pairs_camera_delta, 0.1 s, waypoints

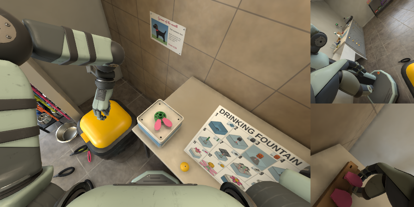R 712 318 559, 6 46 89, 64 66 -39, 24, tips 13 21 105, 20 59 105, 5 57 105, -8 34 48. L -200 31 539, 0 53 84, 27 -81 51, 34, tips 12 -16 105, 20 -63 105, 6 -63 105, -9 -34 55. Base. Head 0 57. Camera 701, 0 -54 -84

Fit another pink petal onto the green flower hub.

R: position x=-43 y=-56 z=+2 rotation rx=-4.8 ry=-10.4 rz=-11.6 grip=-15 thumb thumb_x=+1 thumb_y=+8 thumb_z=-2 index index_x=+0 index_y=-5 index_z=-1 middle middle_x=+0 middle_y=-3 middle_z=-1 ring ring_x=+0 ring_y=+0 ring_z=+0 | L: position x=-1 y=+0 z=+0 rotation rx=+0.0 ry=+0.1 rz=+0.0 grip=+1 thumb thumb_x=+0 thumb_y=+0 thumb_z=+0 index index_x=+0 index_y=+0 index_z=+0 middle middle_x=+0 middle_y=+1 middle_z=+0 ring ring_x=+0 ring_y=+0 ring_z=+0 | base forward=+0 left=+0 turn_left=+0.0 | head pan=-0.1 tilt=+0.0
